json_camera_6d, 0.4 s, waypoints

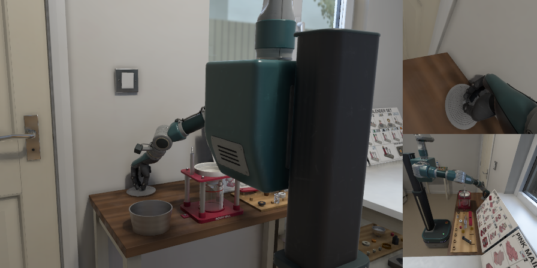R -225 194 1276, -2 98 17, -79 -12 60, 8, tips 15 34 124, 24 56 125, 6 57 125, -10 40 58, -21 40 53. Base. Camera 445, 2 -98 -18
{"arm": {"position": [-0.225, 0.194, 1.276], "rotation": [-0.614, 0.126, -0.779, -0.789, -0.118, 0.603], "gripper": 0.008, "thumb": [0.015, 0.034, 0.124], "index": [0.024, 0.056, 0.125], "middle": [0.006, 0.057, 0.125], "ring": [-0.010, 0.040, 0.058], "little": [-0.021, 0.040, 0.053]}, "base": [0.000, 0.000, 0.000]}

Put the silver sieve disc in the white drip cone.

{"arm": {"position": [-0.194, 0.119, 1.242], "rotation": [-0.612, 0.127, -0.781, -0.791, -0.124, 0.600], "gripper": 0.000, "thumb": [0.016, 0.045, 0.120], "index": [0.022, 0.050, 0.123], "middle": [0.006, 0.052, 0.123], "ring": [-0.010, 0.041, 0.057], "little": [-0.021, 0.040, 0.052]}, "base": [0.000, 0.000, 0.000]}
